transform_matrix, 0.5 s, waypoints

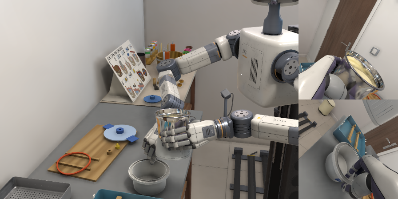R 568 100 70, 28 -10 -96, 56 82 7, 5, tips 15 31 125, 16 58 126, 6 44 75, -10 40 66, -21 39 60. L 545 254 268, 68 -65 -34, -73 -64 -22, 87, tips 19 8 124, 19 -95 125, 3 -93 126, -13 -97 122, -28 -94 107. Base. Camera 843 1175 799, -22 -89 -40, -97 25 -3
right matrix: -0.779 0.563 0.276 0.568 0.558 0.823 -0.104 0.100 -0.286 0.073 -0.955 0.070; gripper: 0.005; thumb: 0.015 0.031 0.125; index: 0.016 0.058 0.126; middle: 0.006 0.044 0.075; ring: -0.010 0.040 0.066; little: -0.021 0.039 0.060
left matrix: 0.074 -0.733 0.676 0.545 -0.395 -0.644 -0.655 0.254 0.916 -0.219 -0.337 0.268; gripper: 0.087; thumb: 0.019 0.008 0.124; index: 0.019 -0.095 0.125; middle: 0.003 -0.093 0.126; ring: -0.013 -0.097 0.122; little: -0.028 -0.094 0.107
base: 0.000 0.000 0.000

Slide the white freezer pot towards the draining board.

right matrix: -0.779 0.563 0.276 0.562 0.558 0.823 -0.104 0.085 -0.286 0.073 -0.955 0.070; gripper: 0.000; thumb: 0.016 0.044 0.121; index: 0.018 0.045 0.121; middle: 0.006 0.044 0.069; ring: -0.010 0.040 0.060; little: -0.020 0.040 0.055
left matrix: 0.074 -0.733 0.676 0.544 -0.396 -0.644 -0.655 0.254 0.915 -0.219 -0.338 0.269; gripper: 0.072; thumb: 0.017 -0.044 0.123; index: 0.020 -0.066 0.124; middle: 0.004 -0.075 0.124; ring: -0.013 -0.091 0.122; little: -0.027 -0.090 0.108
